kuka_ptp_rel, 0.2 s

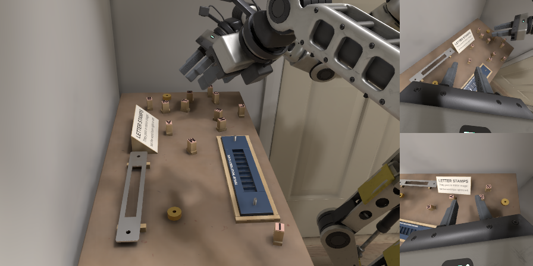R joints 36 17 -19 95 -146 74 -5, 605 -132 130, 66 38 -64, 49 -87 0, 40. L joints 78 59 -67 112 -96 58 7, 511 151 235, 50 -52 -69, -72 -70 1, 40. Torso joints 386. Base. Camera 473 725 468, 10 -85 -51, -99 -13 2

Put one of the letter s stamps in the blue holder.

R: PTP_REL {A1 3.83, A2 -2.20, A3 -0.03, A4 -12.93, A5 -1.51, A6 -7.05, A7 -2.71}
L: PTP_REL {A1 0.04, A2 -0.02, A3 0.00, A4 0.02, A5 -0.02, A6 0.04, A7 0.05}
